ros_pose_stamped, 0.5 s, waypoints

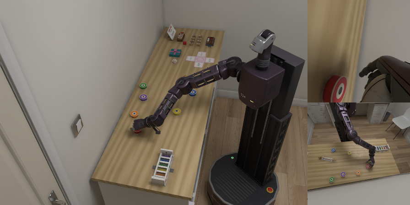R 612 -422 874, -18 -71 -68, 97 -25 0, 48, tips 12 -2 105, 12 81 105, 5 36 62, -8 34 56, -17 32 50. Base. Camera 1221 791 2271, -39 -64 -67, -82 57 -7
pose: {position: {x: 0.6120, y: -0.4217, z: 0.8735}, orientation: {x: 0.726, y: 0.561, z: -0.314, w: 0.245}}
gripper: {position: 0.0484}
thumb: {thumb_x: 0.0123, thumb_y: -0.0024, thumb_z: 0.1047}
index: {index_x: 0.0123, index_y: 0.0810, index_z: 0.1054}
middle: {middle_x: 0.0054, middle_y: 0.0363, middle_z: 0.0622}
ring: {ring_x: -0.0080, ring_y: 0.0337, ring_z: 0.0556}
little: {little_x: -0.0174, little_y: 0.0324, little_z: 0.0504}
base: {forward: 0.0000, left: 0.0000, turn_left: 0.000}

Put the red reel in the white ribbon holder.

pose: {position: {x: 0.6125, y: -0.4245, z: 0.8379}, orientation: {x: 0.726, y: 0.560, z: -0.316, w: 0.245}}
gripper: {position: 0.0483}
thumb: {thumb_x: 0.0123, thumb_y: -0.0022, thumb_z: 0.1047}
index: {index_x: 0.0124, index_y: 0.0807, index_z: 0.1053}
little: {little_x: -0.0177, little_y: 0.0329, little_z: 0.0498}
